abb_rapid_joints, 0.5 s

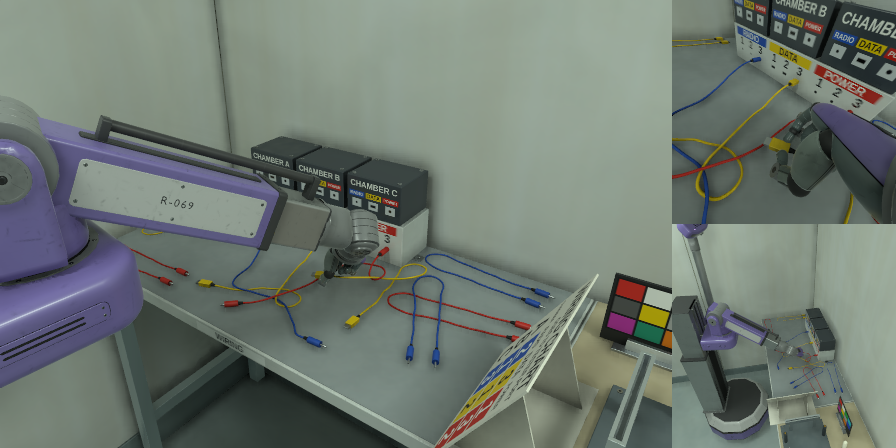R joints 15 64 72 47 -62 -59, 569 9 790, -24 35 -90, 86 50 -4, 0, tips 18 34 104, 19 61 104, 7 33 72, -8 29 66, -17 31 58. Torso joints 714. Base. Camera -95 -701 1423, 62 63 -46, 70 -71 -2
MoveAbsJ [15.2,63.7,72.4,47.4,-61.7,-59.1], vmax, fine, tool0;
g_MoveTo 0.0;
Set_thumb [17.9,34.3,104.3];
Set_index [19.0,60.7,104.4];
Set_middle [6.9,32.5,72.1];
Set_ring [-7.9,28.8,66.1];
Set_little [-16.8,30.7,57.9];
Set_torso [713.6];
Set_base [0.0,0.0,0.0];

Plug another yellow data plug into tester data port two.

MoveAbsJ [14.1,64.4,54.6,47.1,-57.1,-52.6], vmax, fine, tool0;
Set_thumb [18.1,38.5,102.0];
Set_index [19.8,55.2,101.8];
Set_middle [6.5,32.0,72.4];
Set_ring [-8.0,28.5,65.3];
Set_little [-16.2,30.4,58.5];
Set_base [0.0,0.1,0.0];
